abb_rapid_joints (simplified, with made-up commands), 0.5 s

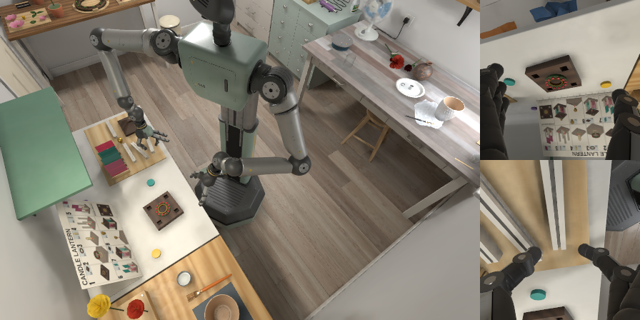R joints 56 84 -120 116 -21 -20 -40, 246 -387 859, 10 15 -98, -81 59 1, 45, tips 0 -32 145, 23 102 129, 0 30 147, -23 100 132. L joints 16 37 -49 124 -57 -56 -19, 397 43 971, 36 -36 -86, 76 65 4, 126, tips 0 76 145, 23 -74 147, 0 -74 147, -23 -74 147. Torso joints 925. Base. Camera 816 434 2105, -49 -22 -84, -45 89 3
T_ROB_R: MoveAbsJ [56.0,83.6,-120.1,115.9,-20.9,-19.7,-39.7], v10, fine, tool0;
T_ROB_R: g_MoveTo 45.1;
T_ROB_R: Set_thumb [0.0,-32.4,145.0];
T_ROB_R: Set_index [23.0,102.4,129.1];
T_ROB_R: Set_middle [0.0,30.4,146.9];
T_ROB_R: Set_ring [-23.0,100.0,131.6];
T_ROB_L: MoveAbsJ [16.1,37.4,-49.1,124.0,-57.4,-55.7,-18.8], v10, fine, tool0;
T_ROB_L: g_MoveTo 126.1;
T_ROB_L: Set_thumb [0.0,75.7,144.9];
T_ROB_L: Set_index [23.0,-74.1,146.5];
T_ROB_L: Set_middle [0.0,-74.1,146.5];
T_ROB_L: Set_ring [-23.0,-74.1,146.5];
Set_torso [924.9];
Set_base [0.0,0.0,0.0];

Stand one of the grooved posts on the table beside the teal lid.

T_ROB_R: MoveAbsJ [52.8,78.7,-120.8,111.2,-16.6,-19.4,-39.4], v80, fine, tool0;
T_ROB_R: g_MoveTo 27.6;
T_ROB_R: Set_thumb [0.0,-24.8,144.5];
T_ROB_R: Set_index [23.0,101.7,129.9];
T_ROB_R: Set_middle [0.0,22.1,145.4];
T_ROB_R: Set_ring [-23.0,101.7,129.9];
Set_base [0.0,0.1,0.0];
